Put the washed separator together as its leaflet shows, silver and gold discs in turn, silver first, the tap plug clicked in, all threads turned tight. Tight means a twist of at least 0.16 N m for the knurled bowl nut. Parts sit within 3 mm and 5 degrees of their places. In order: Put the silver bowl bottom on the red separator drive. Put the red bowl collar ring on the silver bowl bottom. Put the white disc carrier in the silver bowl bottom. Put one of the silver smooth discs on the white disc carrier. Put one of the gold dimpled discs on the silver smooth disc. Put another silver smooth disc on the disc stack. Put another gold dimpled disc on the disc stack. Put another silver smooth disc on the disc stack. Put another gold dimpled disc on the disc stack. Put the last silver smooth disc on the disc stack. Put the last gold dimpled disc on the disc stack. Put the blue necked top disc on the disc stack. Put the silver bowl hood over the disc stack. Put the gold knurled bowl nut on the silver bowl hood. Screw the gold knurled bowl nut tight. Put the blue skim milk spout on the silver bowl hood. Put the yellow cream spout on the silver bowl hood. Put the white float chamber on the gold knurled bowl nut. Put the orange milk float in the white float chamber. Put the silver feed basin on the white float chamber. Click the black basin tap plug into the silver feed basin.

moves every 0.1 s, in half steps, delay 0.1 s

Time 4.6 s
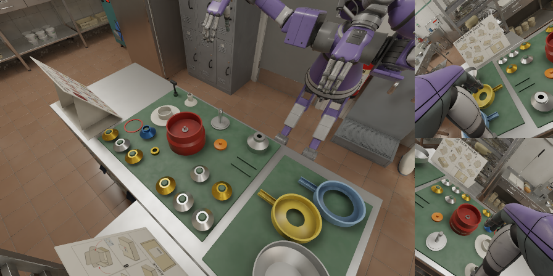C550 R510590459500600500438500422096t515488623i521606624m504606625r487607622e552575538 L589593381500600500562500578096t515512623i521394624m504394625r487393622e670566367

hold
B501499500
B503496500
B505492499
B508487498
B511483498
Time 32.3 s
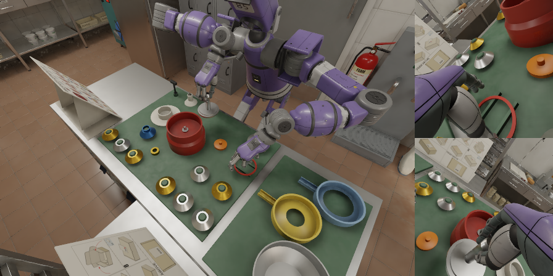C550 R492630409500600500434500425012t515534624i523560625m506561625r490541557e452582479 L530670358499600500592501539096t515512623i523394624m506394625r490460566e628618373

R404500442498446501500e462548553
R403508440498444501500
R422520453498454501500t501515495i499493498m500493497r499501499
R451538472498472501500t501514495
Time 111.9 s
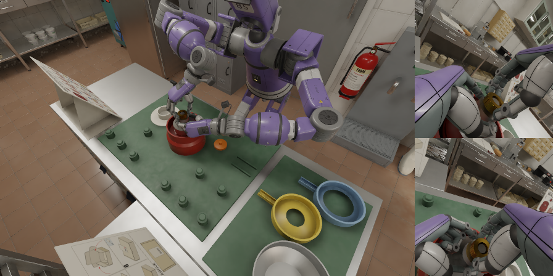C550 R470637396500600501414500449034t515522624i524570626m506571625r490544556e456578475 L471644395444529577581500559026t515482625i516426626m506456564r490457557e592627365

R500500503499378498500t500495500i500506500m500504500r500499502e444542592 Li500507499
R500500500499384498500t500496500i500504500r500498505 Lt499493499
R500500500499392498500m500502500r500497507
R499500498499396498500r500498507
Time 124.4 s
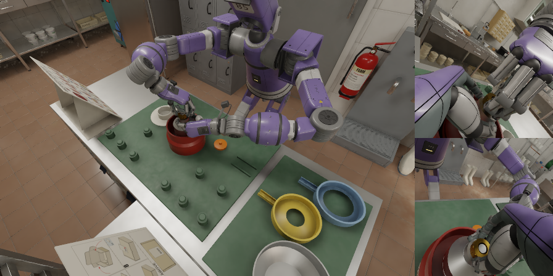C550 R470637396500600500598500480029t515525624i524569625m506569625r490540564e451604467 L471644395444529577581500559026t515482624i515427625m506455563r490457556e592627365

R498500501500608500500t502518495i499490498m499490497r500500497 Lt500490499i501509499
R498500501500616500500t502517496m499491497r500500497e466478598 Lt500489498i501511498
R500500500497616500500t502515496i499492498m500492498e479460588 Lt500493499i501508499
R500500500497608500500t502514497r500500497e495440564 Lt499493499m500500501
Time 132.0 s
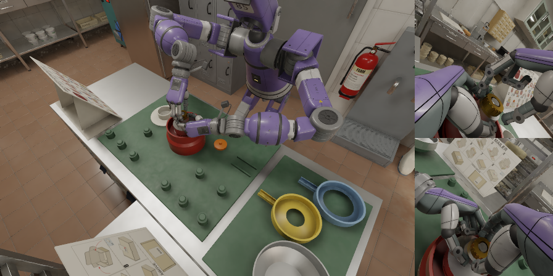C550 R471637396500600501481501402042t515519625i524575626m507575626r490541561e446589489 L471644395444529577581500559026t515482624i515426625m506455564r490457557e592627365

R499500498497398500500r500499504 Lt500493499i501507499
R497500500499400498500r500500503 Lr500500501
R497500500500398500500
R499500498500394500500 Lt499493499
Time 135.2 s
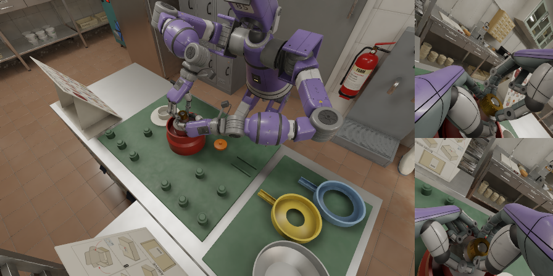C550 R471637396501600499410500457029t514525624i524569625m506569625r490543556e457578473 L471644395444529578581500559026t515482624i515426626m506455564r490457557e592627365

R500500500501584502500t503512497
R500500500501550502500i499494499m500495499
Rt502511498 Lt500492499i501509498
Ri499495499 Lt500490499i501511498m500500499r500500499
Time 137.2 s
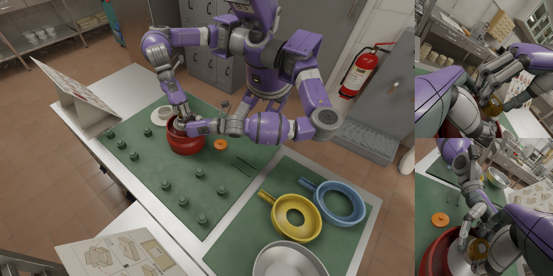C550 R470637396500600500563500423043t515518624i524576626m506575625r490540566e444607483 L471644395444529577581500559026t516482624i515426625m506455565r490458557e592627365

R502498499499418498500 Lt499492499i501508499
R502500499500454500500
hold
hold
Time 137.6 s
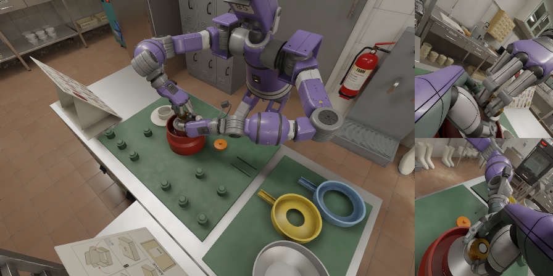C550 R470637396500600500588500452043t515518624i524576626m506575625r490540566e447609475 L471644395444529577581500559026t515482624i516427626m506455565r490458558e592627365

Li500507499
R500502500500502500500t500505500i500495500m500496500 Lt499493499
R500500500500506500500m500495500
R500500500500508500500t500505500i500494500m500495500
Rt500504500i500496500m500496500
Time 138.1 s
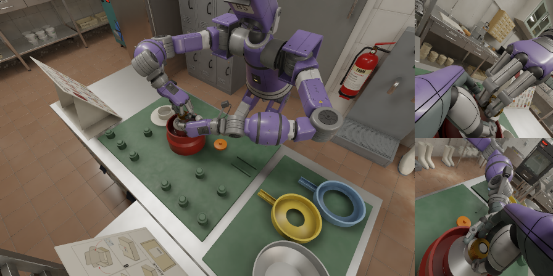C550 R470637396500600500586500450034t515522624i524571626m506571625r490540566e447609475 L471644395444529577581500559026t515482624i515426626m506455565r490458558e592627365

R499502498500510500500t500505499i499497499m500498499
R499502498500532500500t501513497i499494498m500494498r500501498e490490527
R498502501500560500500t502520494i498490497m500491496r500500497 Lt500492499i501508498
R500500503500586500500t502519495m500492497r500500497 Lt500491499i501510498m500500499r500500499
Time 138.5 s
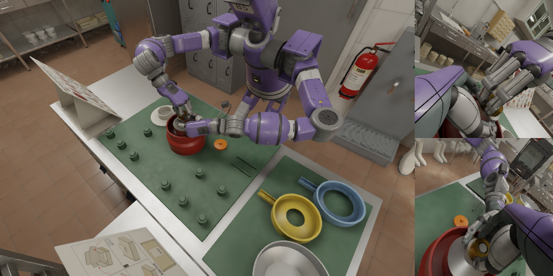C550 R470637396500600500577500436030t515525624i524569625m506569625r490541565e445607481 L471644395444529577581500559026t515482624i515426626m506455565r490458558e592627365

R501500502500598500500i499489498m499491497r500500497 Lt500493499i501507499
R502500499500604500500r500500497e496458541 Lt499491499i501509499
R500500500500606500500i499490498r500500497 Lt499488498i501512498
R501500502499606498500t503516496m500492498r500501497 Lt499486498i501514497m500500499
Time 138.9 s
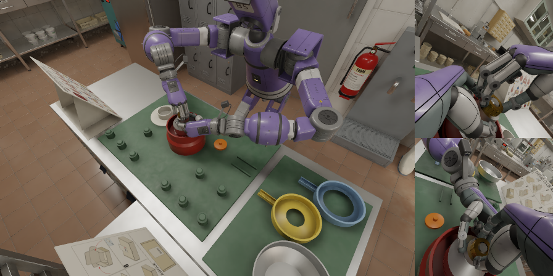C550 R470637396499600500518500402029t514525624i524569625m506569624r490540561e443600489 L471644395444529578581500559026t515481624i515426626m506455564r490458557e592628365

R500500500499606498500t503514496i498492498m500493498r500501497 Lt500485497i501516496r500499499
R500500497500606500500t502513497m500494498e524456449 Lt500484497
R500500497500602500500t502512497i499493498r500501498
R500500500500590500500 Lt500485497
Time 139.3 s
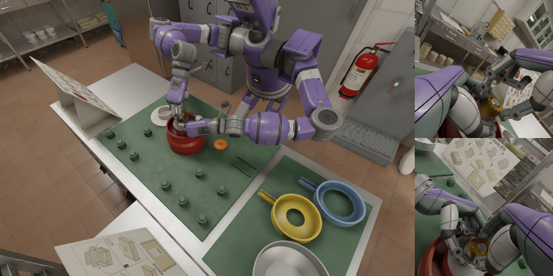C550 R470637396500600500446500416029t515525624i524569625m506569625r490541557e448592481 L471644395444529578581500559025t515481624i515427625m506455563r490457556e592627365

R500500500500570500500r500501499
R500500500500538500500t502514497r500501499
hold
R500498500500502500500i499492499
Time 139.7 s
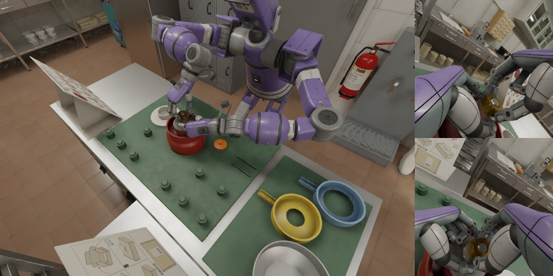C550 R471637396500600500417500444029t515525624i524569625m506569625r490543556e451590474 L471644395444529578581500558025t515481624i515427625m506455563r490457556e592627365

hold
hold
R500500500
R500500500500498500500t502511498i499495498m500496499
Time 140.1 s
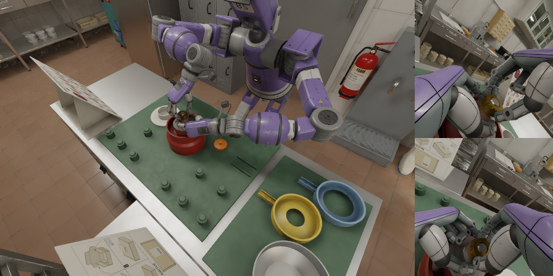C550 R471637396500600500417500445029t515525624i524568626m506569625r490543556e451590474 L471644395444529578581500559025t515481624i515427625m506455563r490457556e592627365

R500500500500486500500t501504499i500498499m500498499
R500500500500468500500t500499500i500501500m500501500e489500526
R498500501502436499500
R498500501502404499500t499498500i500501500m500502500
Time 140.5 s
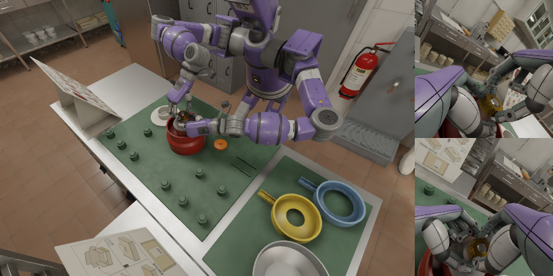C550 R471637396500600500432500427032t515523624i524570626m506570625r490543556e449591479 L471644395444529577581500559025t515481624i515427625m506455563r490457556e592627365

R498500501500390500500t499498500i500502500m500503500
R498500501499390498500t499495500i500505500m500505500r500500501e479536548
R500500500499392498500t500496500i499506500r500498505
R499500498499396498500i499503500r500497506
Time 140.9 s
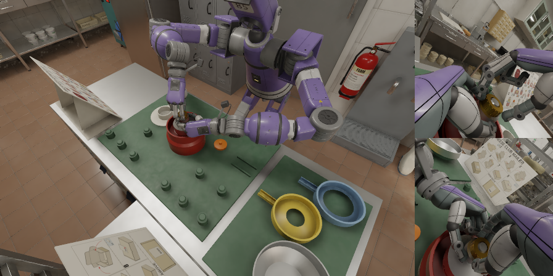C550 R470637396500600501503501400041t514519624i524575626m506575625r490542557e444599489 L471644395444529577581500559025t515481624i515427625m506455563r490457556e592627365

R499500498499398498500r500498507e498554477
R499500498499402498500r500499505
R500502500499418498500r500500504
R500502500498456501500 Lt500486498i502514498
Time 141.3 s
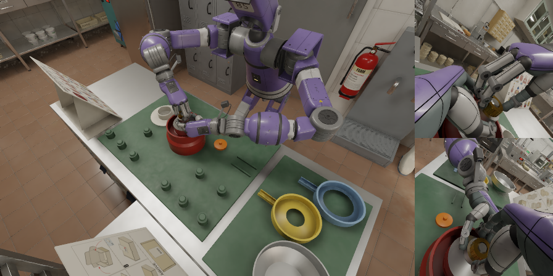C550 R470637396501600500564500423042t515518624i523576626m506575625r490540565e444608483 L471644395444529577581500559025t515481624i515427625m506455563r490457556e592627365

R500500500 Lt499484497i502515497
hold
Lt499485497i502514497
Rt500504500i500495500m500497501 Lt500479495i502520495
Rt500510500i500494500m500491501 Lt501470492i504528491
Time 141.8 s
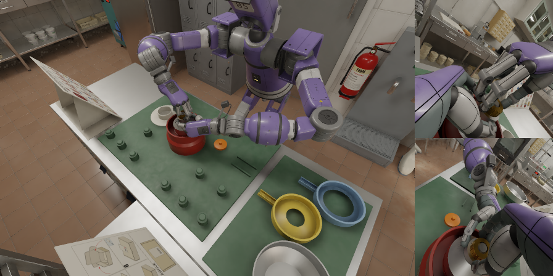C550 R470637396500600500569500428042t515518624i523576626m506575625r490540566e445608482 L471644395444529577581500559025t515481624i515427625m506455563r490457556e592627365

Rt500505500i500494500m500494500 Li504529491
Rt500504500i500494500m500494500
Rt500503499i500497499m500497499
Rt501515496i499493498m500492497r500500498 Lt501469491i503530490
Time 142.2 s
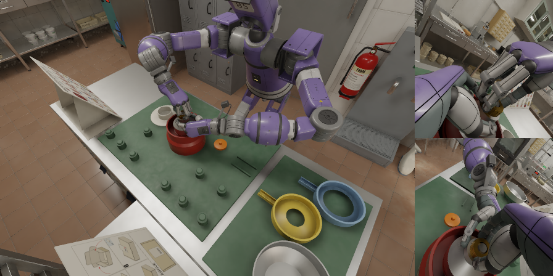C550 R470637396500600500569500428030t515524624i524570626m506569626r490540566e445608482 L471644395444529578581500559024t515481624i516428625m506455563r490457556e592627365

Rt502521494i499490497m500490496r500500497
hold
R500500500500510500500i499489497m500489496r500500497
R500500500500532500500r500500497 Lt501470492i503528491
R500500500500558500500
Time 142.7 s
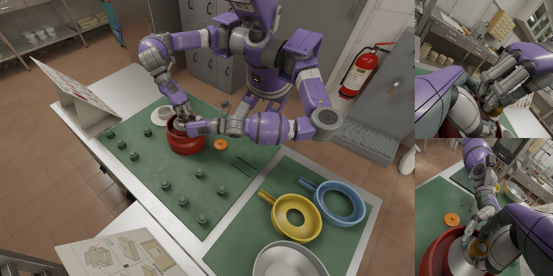C550 R470638396500600500565500424028t514526624i524568625m507568625r490540562e444608483 L471644395444529578581500559024t515481624i515428625m506455563r490457556e592627365

R500500500500584500500t504523493i498489497m499488495r500501497 Lt501474493i503525493
R500500500500596500500t506526492i497488497m499486495 Lt502473493i505527492
R500500500499592498500t508528490i497487496m498485494r500501497 Lt502474493i505526492
R500498500499588498500t510527491e506462501
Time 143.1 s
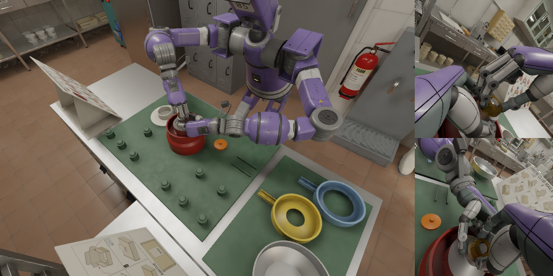C550 R471638396499600500513500401028t510526624i524568625m507569625r490541558e443603489 L471644395444529578581500558024t515480624i516427626m506455563r490457556e592628365

R497498500500584500500t511526492i498488497r500501498 Lt502473493i503528491
R499498498500582500500 Lt502471492i503530490
R502500499500576500500t513524492i498489497m500489496r500501499 Lt502472493i502529491
R502500499500560500500t515522494i497490497m500491497 Lt503472492
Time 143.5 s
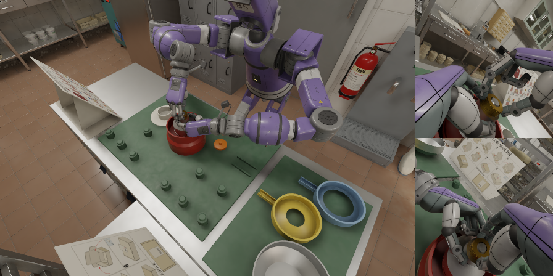C550 R470637396500600500457500410026t507526623i525567625m505567625r490542556e446596484 L472644395445529578582500558024t514480624i517427626m506455563r490457556e592628365

R500498500500536500500t517520495i497491498m500492498 Lt504471492i503530490
Rt517518495i497492498 L499502498500498500500t504472492i504530490
Rt515517495 Lt504478495i503525493m500500499
Rt513517496i497493498m500491497 Lt502482496i501521494
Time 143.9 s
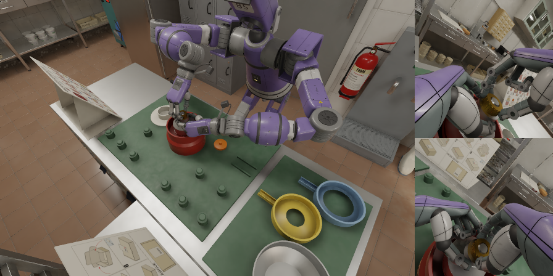C550 R471637396500600499439499421027t511526624i525567625m506569626r490543556e447595481 L471644395445529578582500558024t514479624i516426626m506455563r490457556e592628365

Ri497492498 Lt503489498i501515497
Rt513519495m500490497
R502500499t512521494i498490498 L498502497t503485498i501517496
L498502494t503480496i502521494
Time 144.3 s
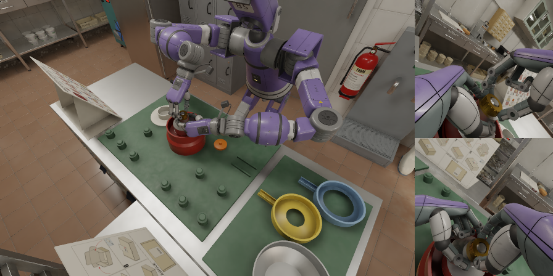C550 R470637396500600500439500421028t514525624i524568625m506568625r490543556e447595481 L471644395445529578582500558025t514481624i515426626m506455562r490457556e592628365

Lt504476495i503524493m500500501
Rt511519494i498489497 Lt504473493i503526492
L499502498t505470492i504529491
Rt509516496i498491498m500492497 Lt504473493i503526492
R500502500t504507499i499496499m500497499 Lt501489498i501511498
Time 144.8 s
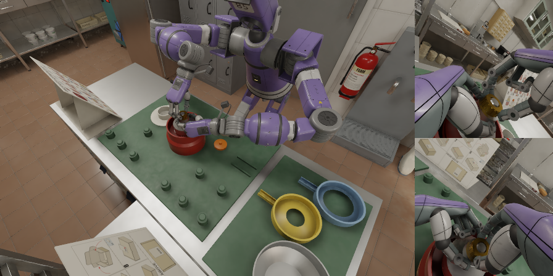C550 R470637396500600500439499421028t514525624i524569626m506568626r490543556e447595481 L471644395445529578582500558024t514481624i516427625m506455563r490457556e592629365

Rt500499500i500501500m500501500 L499502496t500501500i499500500
Ri500501500 Lt500501500i500499500
Rt501499500i500502500m500502500 Lt500502500i500498500
R502502499t501498500i500502500m500502500 Lt499502500i500498500
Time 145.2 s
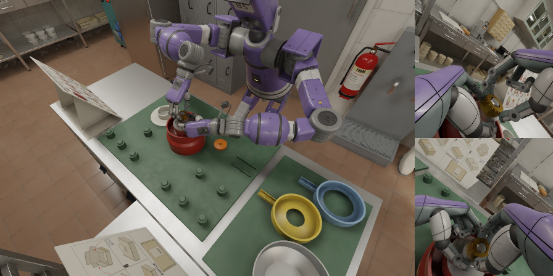C550 R470637396500600499439499421032t513524624i524570626m506570626r490543556e447595481 L471644394444529578581500558028t515483624i515425626m506455563r490457556e592629365

R500500500t501496500i500505500m500505500 L502500496t499504500i500495500
R496482505500498500500t501493500i500506500m500506500r500498505e502484509 L513494480t499507500i500493500m500501505r500502504
R491458514500496500500t501495500r500499505 L530484460t500506500m500500506r500503506
R474458542500486500500i500502499r500500506 L545480444499498498500t501502500m500500506r500502507
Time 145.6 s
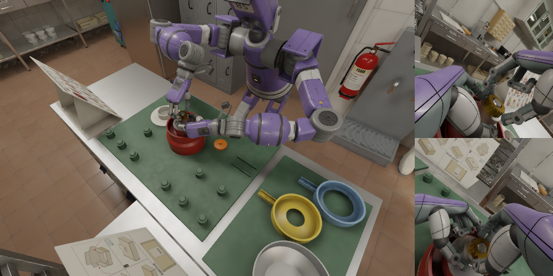C550 R470635396500600500439500421042t514518624i524576626m506575626r490541558e447593483 L473644392444529578581500559036t514489624i515419626m506456566r490458558e595630365

R455474574500472500500m500500499r500499505 L556482435496496495500t501499500m500500506r500501506
R441488594500466500500r500499505 L568492437493490490500m500501505e571470504
R439492598500464500500r500499503 L581502442490484483500
R439492598500462500500 L593506440486482478500m500500502r500500501
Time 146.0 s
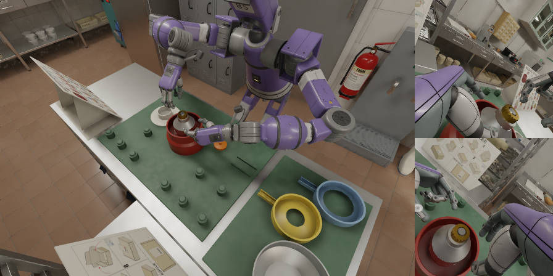C550 R460630411500600499455499411045t514517624i524577625m506576625r490540565e442597506 L485641379442535573578498563037t515489624i515418626m506456573r490460565e609625367

R437492600500462500500e508528624 L594510439485480476500r500500501
R436492598500462500500 L591512442486480478500
R438492597500464500500 L590512443486480478500
R445494584500468500500 L591512442485480476500
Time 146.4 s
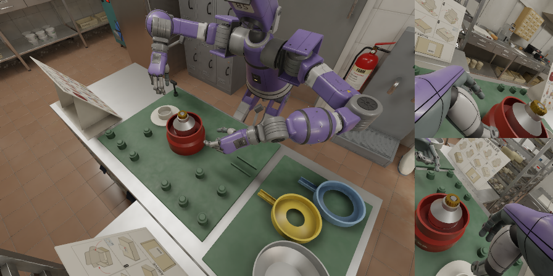C550 R447628432500600498481498402045t514517624i524577625m506576625r490540566e445604530 L505644366439551560567493574037t515489624i515418626m506456574r490460566e626618372

R458494567500474500500 L590512443485480476500
R476498538501484502500 L590512443489482476500
R489498516 L590512440491482474500
L588512441492482476500
